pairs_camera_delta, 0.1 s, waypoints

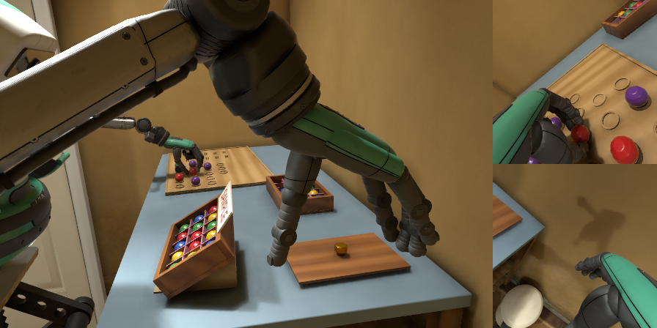R 85 72 318, 5 96 28, 97 -11 21, 96, tips 15 -12 123, 21 106 124, 4 106 125, -13 107 122, -28 104 102. L -188 19 1218, 28 91 31, -94 33 -10, 22, tips 15 -27 124, 24 -64 125, 6 -64 125, -10 -40 64, -21 -39 58. Base. Camera 377, -5 -96 -28

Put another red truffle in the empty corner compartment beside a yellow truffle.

R: position x=+0 y=+0 z=+0 index index_x=+0 index_y=+0 index_z=+0 ring ring_x=+0 ring_y=+0 ring_z=+0 | L: position x=+0 y=-27 z=-9 grip=-14 thumb thumb_x=+1 thumb_y=-7 thumb_z=-1 index index_x=+0 index_y=+3 index_z=-1 middle middle_x=+0 middle_y=+4 middle_z=-1 ring ring_x=+0 ring_y=+0 ring_z=-3 little little_x=+1 little_y=+0 little_z=-3 | base forward=+0 left=+0 turn_left=+0.0
